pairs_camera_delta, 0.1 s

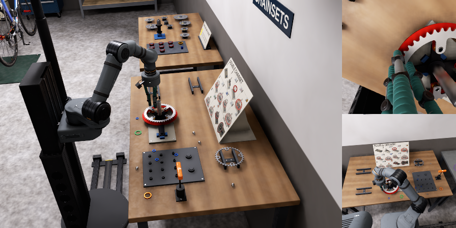R -101 -58 1887, 5 82 57, 100 1 -10, 24. Base. Camera 1070, -5 -82 -57

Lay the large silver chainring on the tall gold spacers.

position x=+0 y=+2 z=+2 rotation rx=-0.1 ry=+0.0 rz=+0.0 grip=-24 | base forward=+0 left=+0 turn_left=+0.0
